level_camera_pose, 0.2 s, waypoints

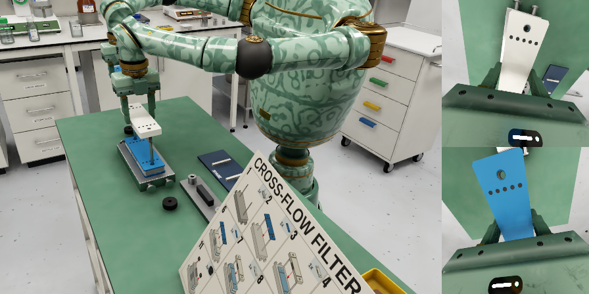R -292 418 1080, 1 100 0, -87 1 -49, 58. L -203 428 854, 1 100 0, 88 0 48, 56. Base. Camera 591, 2 52 86, 100 -3 0
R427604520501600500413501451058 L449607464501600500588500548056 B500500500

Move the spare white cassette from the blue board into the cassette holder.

R427604520501600500413501451048 L449610464500600500588500548045
